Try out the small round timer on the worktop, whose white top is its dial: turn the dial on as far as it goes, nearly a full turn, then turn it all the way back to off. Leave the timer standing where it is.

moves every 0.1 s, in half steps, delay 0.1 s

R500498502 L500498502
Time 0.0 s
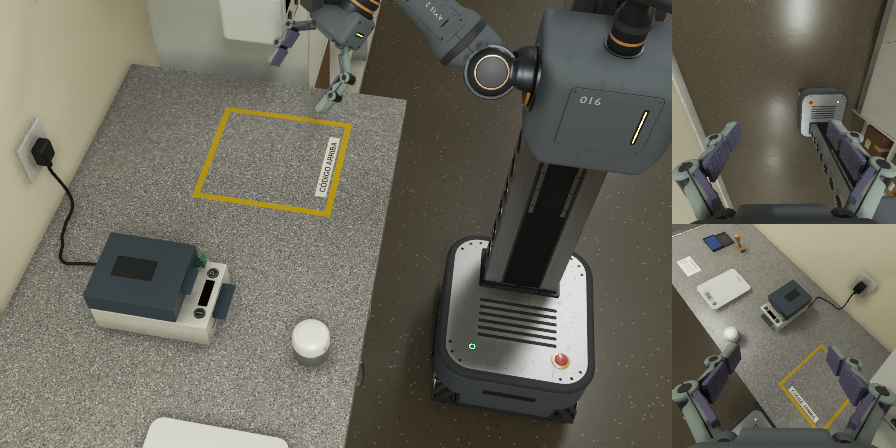C553 R486695464443573462439493579106e519696554 L693760414500600500402500518106e727681485

R500500502
R498504498500498500500
R492514491502494500500
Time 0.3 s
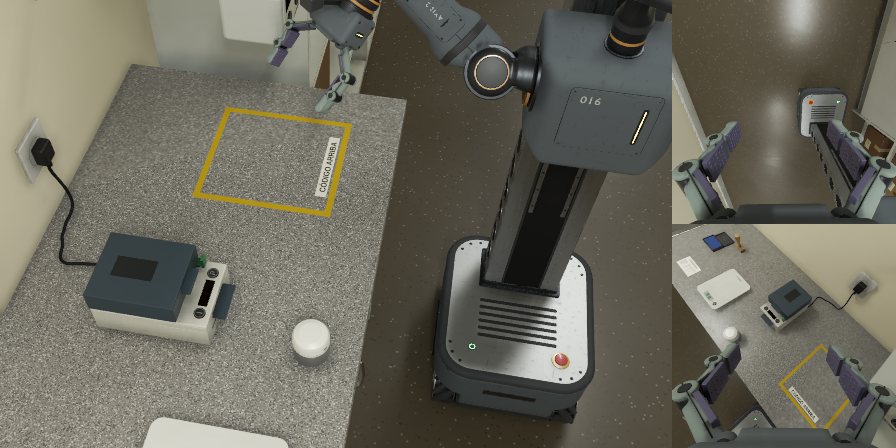C553 R486695464443573463439493579106e519696554 L693760414500600500402500518106e726681485

R485526482504490499500
R479540471506486497500
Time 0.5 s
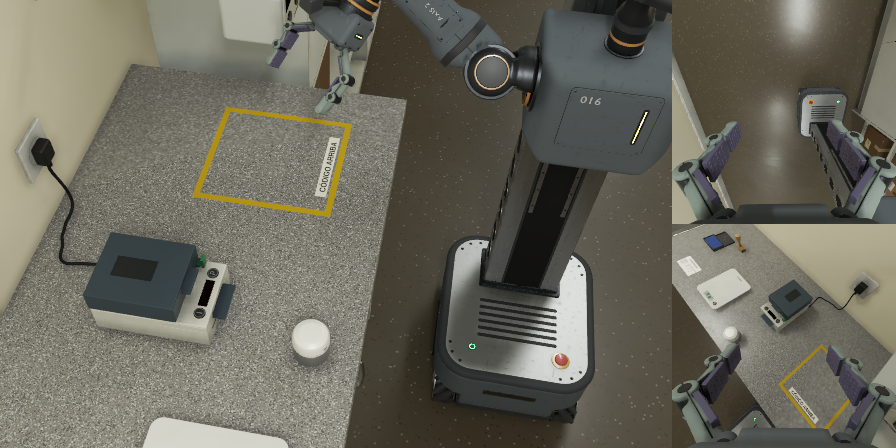C553 R486696463444573462438493578106e517698553 L693760414500600500402500518106e726681485

R475554460506484497500
R473568450508480497500
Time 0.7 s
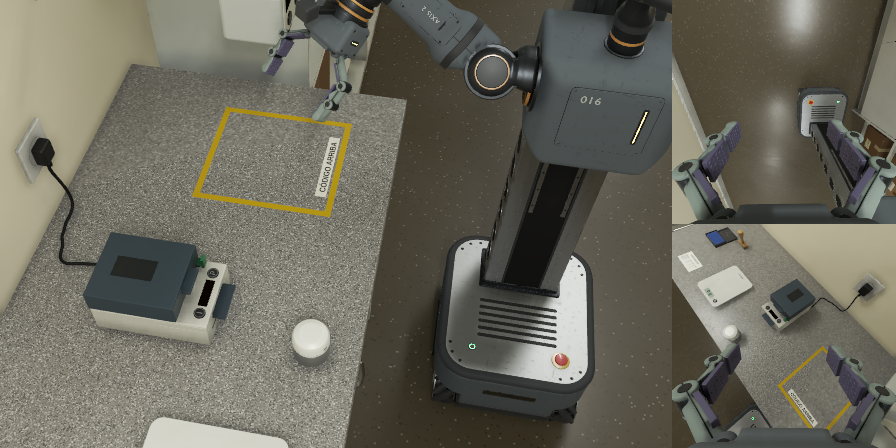C553 R484700460446575461434492575106e513702550 L693760414500600500402500518106e726681485

R476580439508476497500
R480590430508474497500
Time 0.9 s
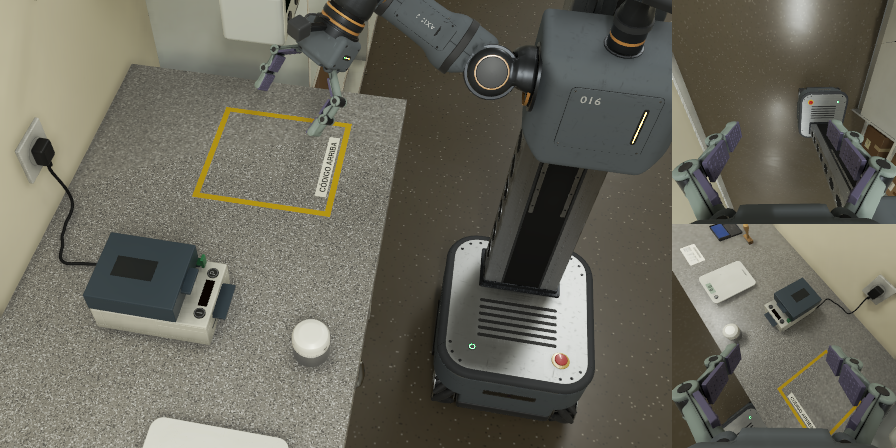C553 R481705456449576460430491571106e508708546 L693760414500600500402500518106e726681485

R487600421508472497500
R496608415508470497500
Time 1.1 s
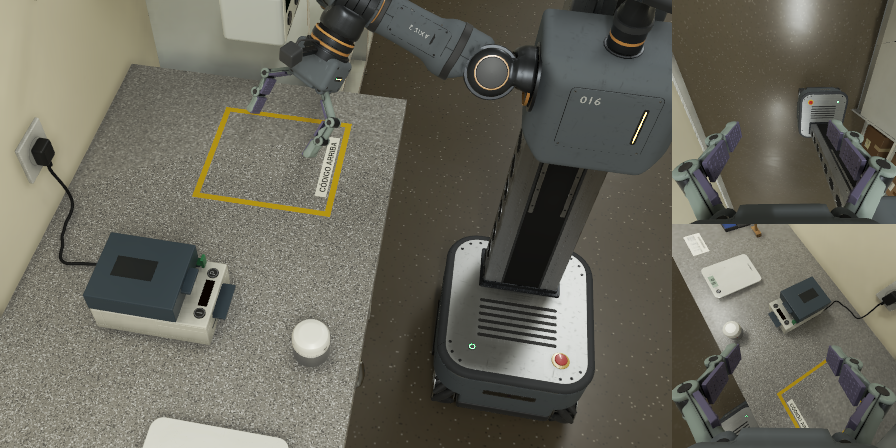C553 R479713450453577457425491565106e503717539 L693760414500600500402500518106e727681485

R508612412507470495500e462628403
R521612409507470495500e477630398
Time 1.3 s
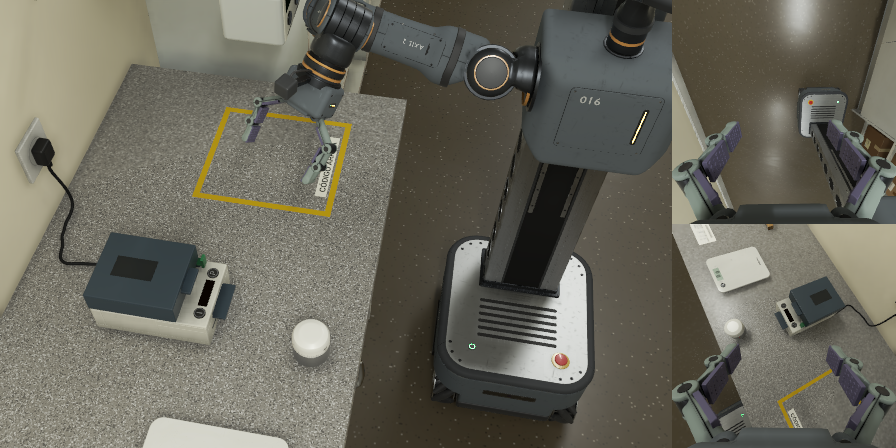C553 R479721443458579455420490559106e499727532 L693760414500600500402500518106e727681485

R534610409505470495500e492624400
R543606414505472495500e504622402
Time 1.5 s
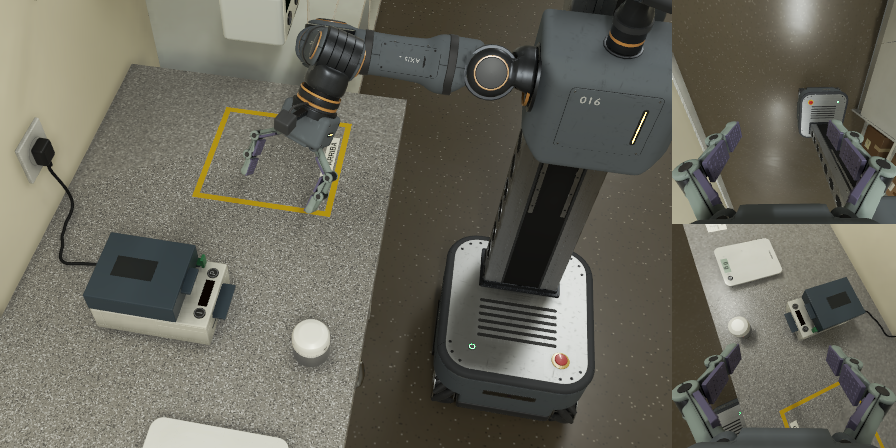C553 R480731435463581454415490551106e497737524 L693760414500600500402500518106e727681485

R551598419503474495500e517616406
R555588426503476495500e524604413
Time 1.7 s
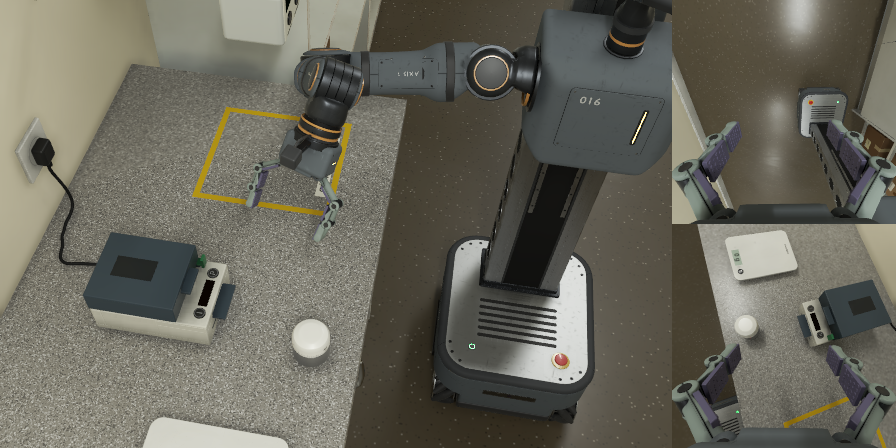C553 R483739428468582452411491544106e498746516 L693760414500600500402500518106e727681485

R554574436503480495500
R552562447503482495500
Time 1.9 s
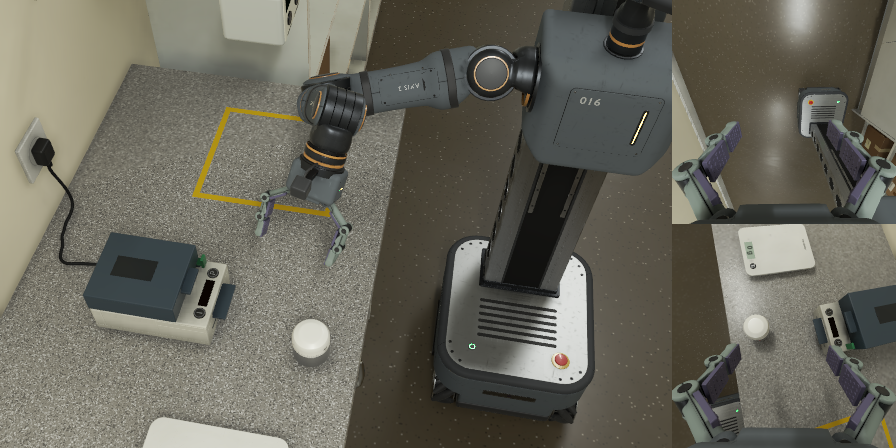C553 R488747422472583451408492538106e500754510 L693760413500600500402500518106e727681485

R544548460501486496500 L503500504
R536534472501490496500
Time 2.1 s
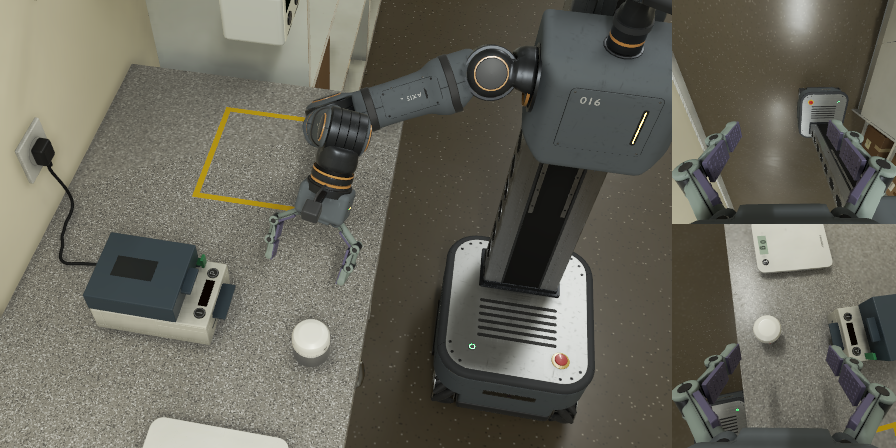C553 R492752418476584451406493534106e503759505 L693760413500600500402500518106e727681485

R522520484500494498500
hold
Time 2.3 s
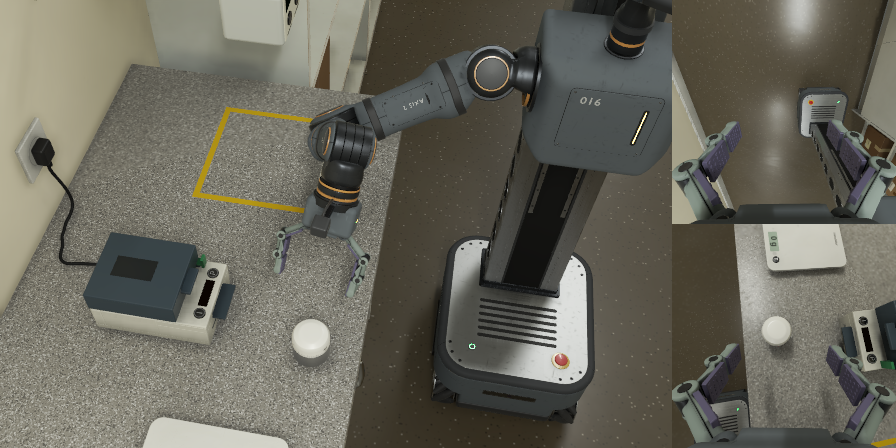C553 R494755415478584450405494531106e504762503 L693760414500600500402500518106e727681485

R506502499
hold
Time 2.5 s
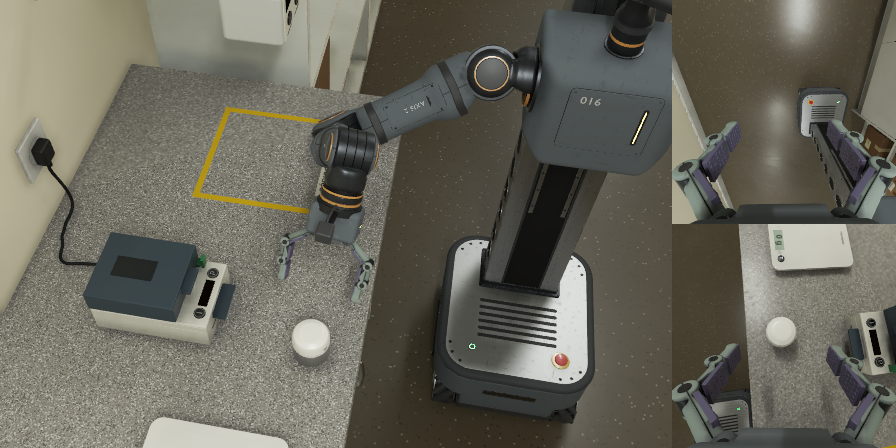C553 R495755414478584450405494531106e504762503 L693760414500600500402500518106e727681485

hold
hold
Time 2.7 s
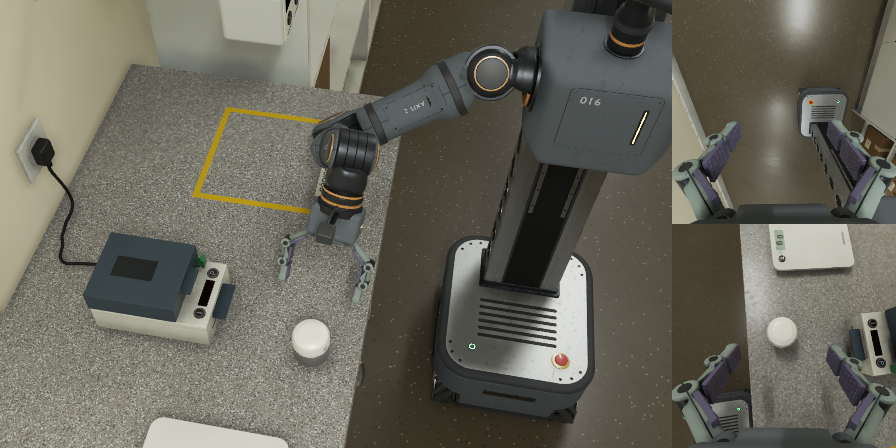C553 R495755414478584450405494530106e504763503 L693760414500600500402500518106e727681485

hold
hold
R501496504
R501496506
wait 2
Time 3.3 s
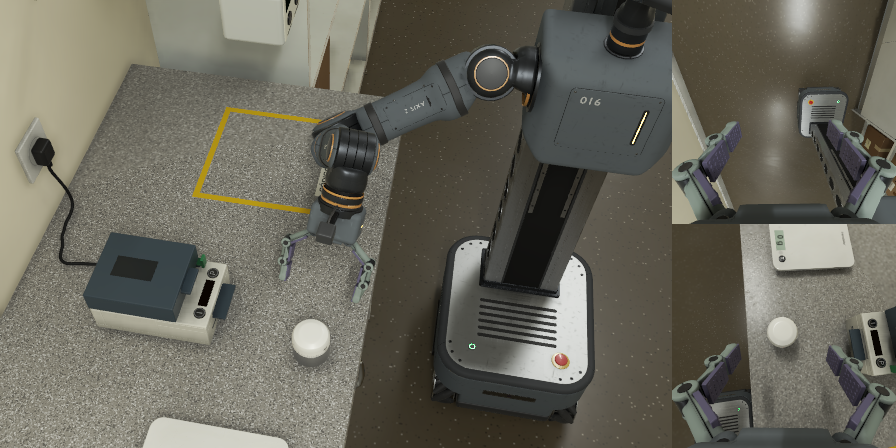C553 R495755415478584450405494530106e504762503 L693760414500600500402500518106e727681485

hold
hold
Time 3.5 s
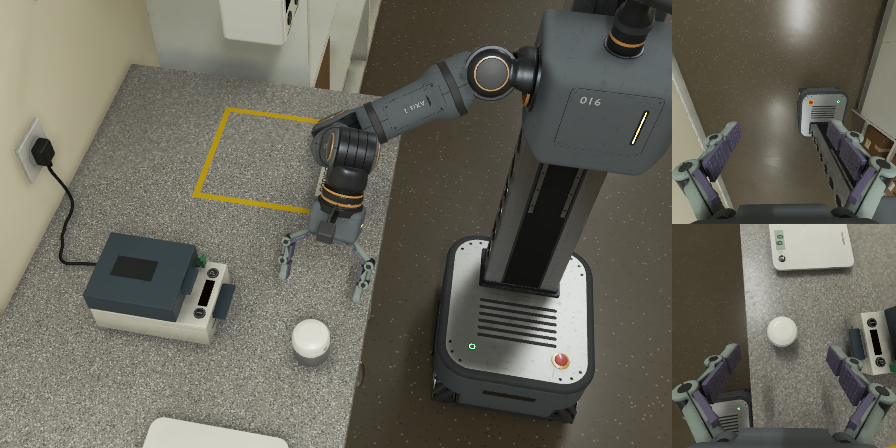C553 R495755415478584450405494530106e504762503 L693760414500600500402500518106e727681485

L502498502
L502496502
R500500502e501494504 L502490502e498492498
Re498488511 L500484502e498484498
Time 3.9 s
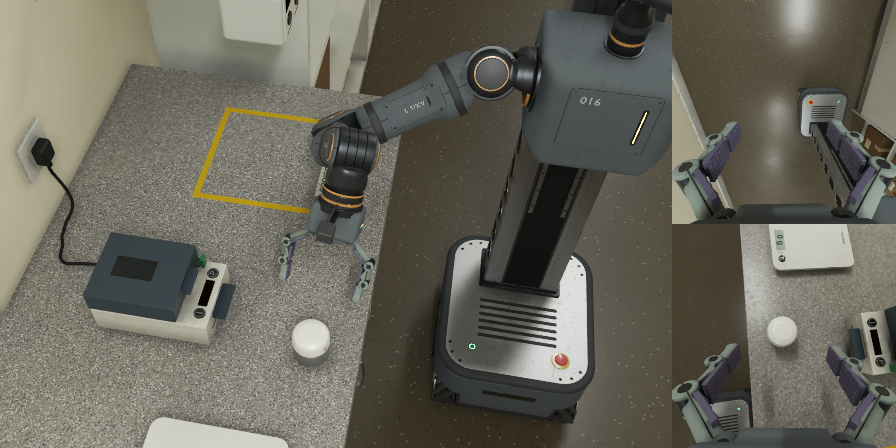C553 R495755415478584450405494530106e504762503 L693760414500600500402500518106e727681485

Re497480517 L500478502e497476496
Re495474521 L501474504e497472496
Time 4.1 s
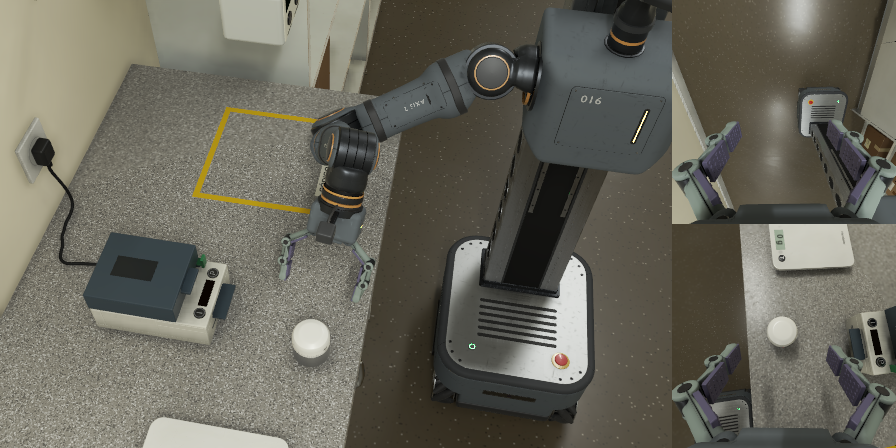C553 R495755415478584450405494531106e504760505 L693758413500600500402500518106e727680485

Re494466525 L503468504e497466496
Re493460530 L502462502e497462496
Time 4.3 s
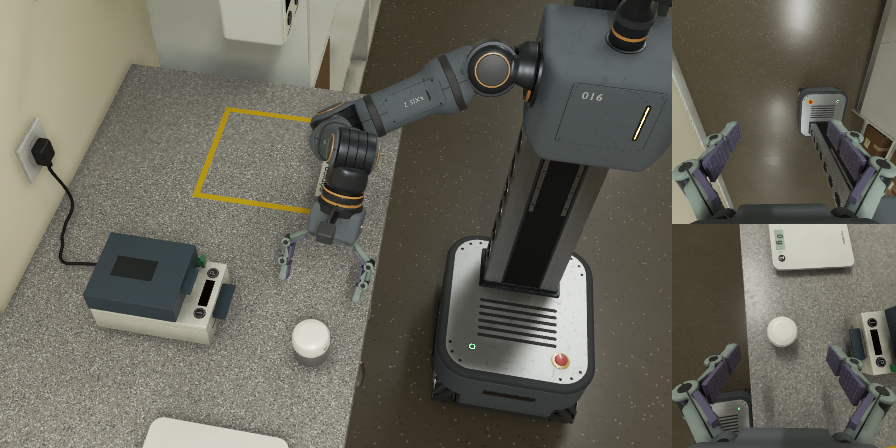C553 R495755415478584450405494531106e503758507 L693756414500600500402500518106e727677485

Re493454534 L502456502e497456496
Re492446536 L500452502e497452496
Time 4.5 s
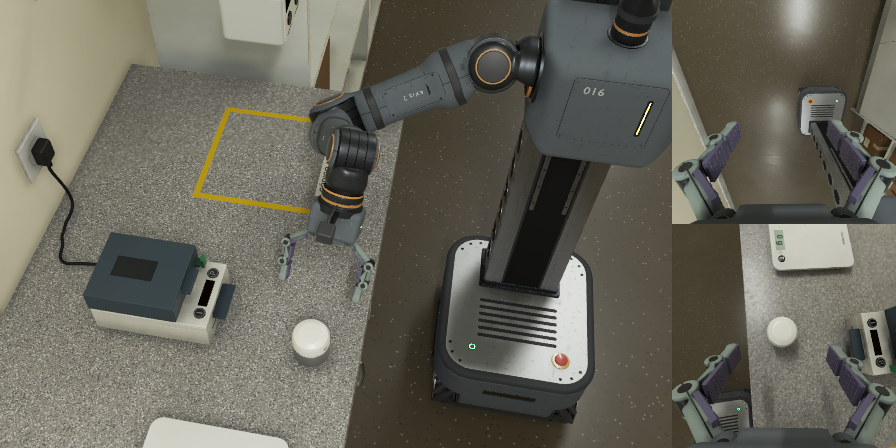C553 R495755415478584450405494531106e503756508 L693753414500600500402500518106e727676485

Re494442536 L500448502e497448496
Re494438536 L500446502e498444498
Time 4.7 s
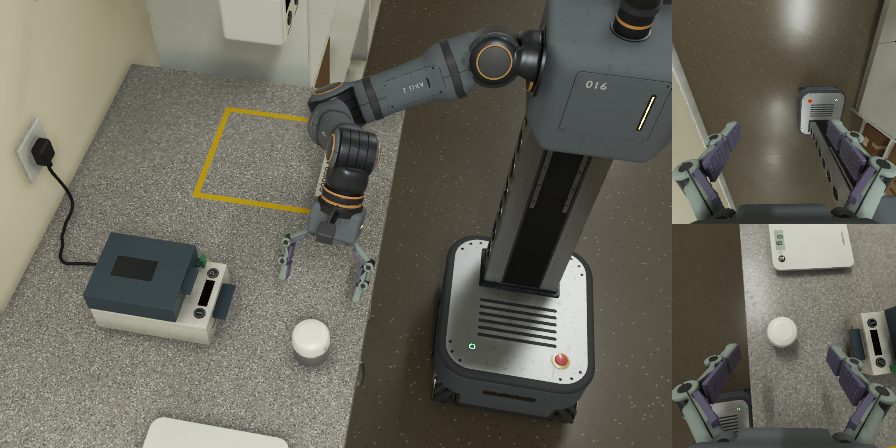C553 R495755415478584450405494531106e502749513 L693749414500600500402500518106e727670485

Re495436533 L502444502e498442498
Re495436531 L502440502e498442498
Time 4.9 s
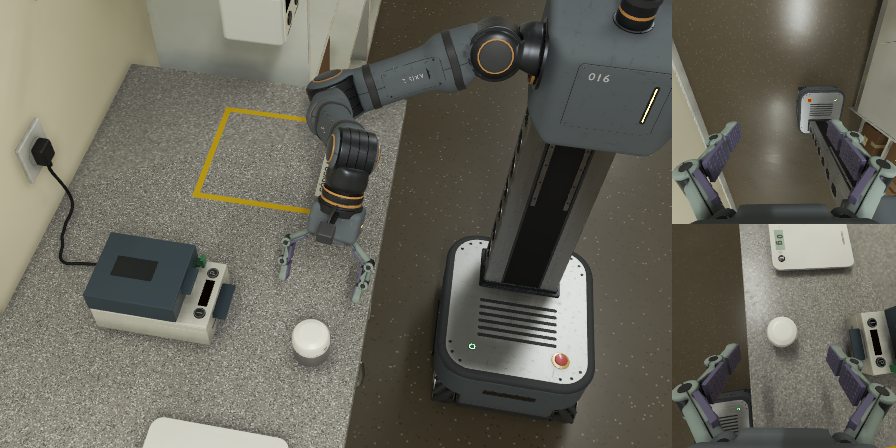C553 R495755415478584450405494531106e501744515 L693744414500600500402500518106e727666485

Re496438527 L503440504e496440499
Re498440525 L501438504e496440501
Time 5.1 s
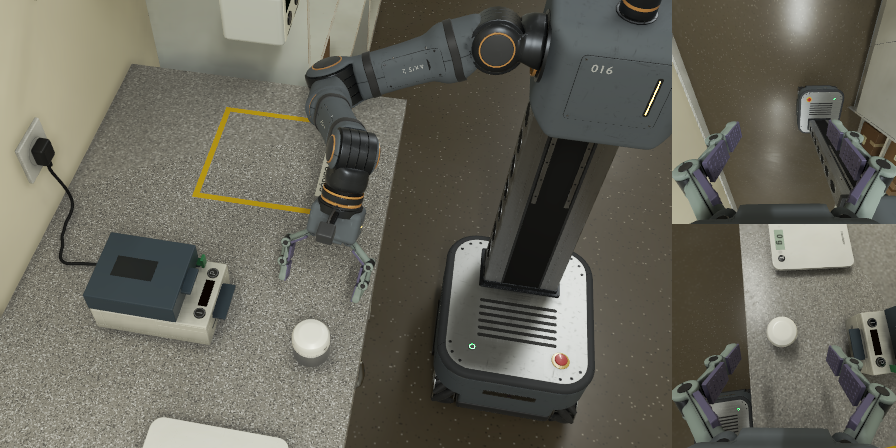C553 R495755415478584450405494531106e501739518 L693739413500600500402500518106e727661485

Re499444520 L501438504e496440499
Re501448518 L500438502e496440499
